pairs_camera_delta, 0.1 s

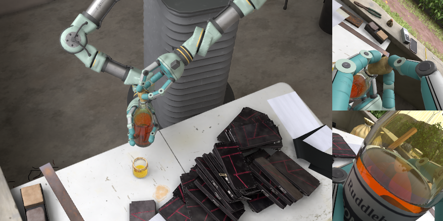R -88 85 1654, -3 79 -61, -100 -4 -1, 58, tips 0 -39 153, 30 21 147, -30 20 148. L -73 -61 1550, -76 64 -9, -48 -65 -59, 17, tips 0 9 146, 18 -9 149, -18 -9 149. Camera 1491, 3 -61 -79

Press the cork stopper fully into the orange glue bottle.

R: position x=+0 y=-1 z=-1 rotation rx=+0.4 ry=+0.1 rz=-0.1 grip=-15 thumb thumb_x=+0 thumb_y=+19 thumb_z=-2 index index_x=-8 index_y=-11 index_z=-1 middle middle_x=+9 middle_y=-11 middle_z=-1 | L: position x=+0 y=+1 z=+3 rotation rx=+0.0 ry=+0.0 rz=+0.0 grip=-15 thumb thumb_x=+0 thumb_y=-3 thumb_z=-1 index index_x=-9 index_y=+2 index_z=-3 middle middle_x=+8 middle_y=+3 middle_z=-2
